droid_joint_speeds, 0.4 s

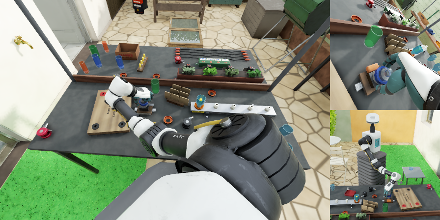R joints 33 -2 59 -38 -97 98, 519 -319 886, 1 0 -100, -16 -99 -1, 62, tips 15 8 125, 24 86 126, 6 85 126, -10 40 66, -22 39 59. Torso joints 437. Base. Head -43 54. Camera 46 -53 1530, 43 -40 -81, -68 -73 0

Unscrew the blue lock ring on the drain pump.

[0.62, 0.07, -1.05, 0.47, -0.30, 1.34, 0.38, 0.000, 0.010, 0.000, 0.000, -0.008, 0.000, 0.000, -0.011, 0.000, 0.000, 0.000, 0.000, 0.000, 0.000, 0.000, 0.000, 0.000, 0.000, 0.000, 0.00, 0.00]
